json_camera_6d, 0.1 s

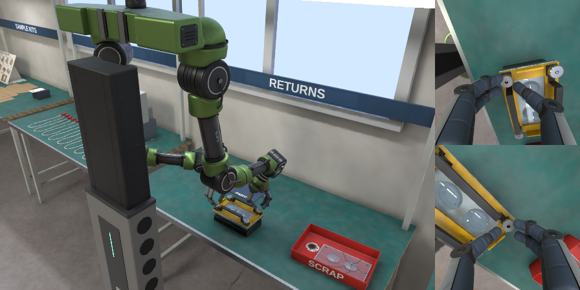R 185 270 1602, 6 87 49, 98 -15 15, 19, tips 0 -18 145, 12 18 146, -12 18 146. L -2 254 1638, 0 89 45, 84 -25 49, 18, tips 0 18 146, 12 -16 147, -12 -18 147. Base. Camera 1862, 0 -89 -45
{"right": {"position": [0.185, 0.270, 1.602], "rotation": [-0.206, -0.473, 0.857, 0.977, -0.149, 0.153], "gripper": 0.019, "thumb": [0.000, -0.018, 0.145], "index": [0.012, 0.018, 0.146], "middle": [-0.012, 0.018, 0.146]}, "left": {"position": [-0.002, 0.254, 1.638], "rotation": [-0.548, -0.381, 0.745, 0.837, -0.247, 0.489], "gripper": 0.018, "thumb": [0.000, 0.018, 0.146], "index": [0.012, -0.016, 0.147], "middle": [-0.012, -0.018, 0.147]}, "base": [0.000, 0.000, 0.000]}

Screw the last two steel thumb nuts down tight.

{"right": {"position": [0.186, 0.270, 1.602], "rotation": [-0.209, -0.473, 0.856, 0.976, -0.151, 0.155], "gripper": 0.011, "thumb": [0.000, -0.013, 0.145], "index": [0.012, 0.015, 0.146], "middle": [-0.012, 0.015, 0.146]}, "left": {"position": [-0.003, 0.254, 1.639], "rotation": [-0.919, -0.180, 0.352, 0.395, -0.414, 0.820], "gripper": 0.008, "thumb": [0.000, 0.013, 0.146], "index": [0.012, -0.010, 0.147], "middle": [-0.012, -0.012, 0.147]}, "base": [0.000, 0.000, 0.000]}
